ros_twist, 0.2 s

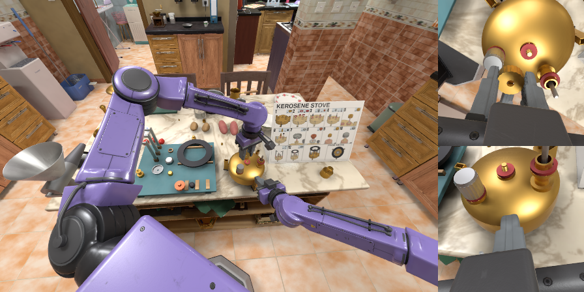R 489 70 94, 55 65 -53, 77 -64 1, 0. L 527 154 176, -1 0 -100, 87 -49 0, 31. Base. Head 31 49. Camera 116 40 702, 56 34 -75, 51 -86 0

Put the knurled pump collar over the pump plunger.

right_twist: {linear: {x: 0.000, y: 0.000, z: 0.000}, angular: {x: 0.00, y: 0.00, z: 0.00}}
right_gripper: {position: 0.000}
left_twist: {linear: {x: 0.100, y: -0.128, z: 0.026}, angular: {x: 0.04, y: 0.01, z: 0.87}}
left_gripper: {position: 0.021}
cmd_vel: {linear: {x: 0.000, y: 0.000}, angular: {z: 0.00}}
head: {pan: 0.00, tilt: 0.00}
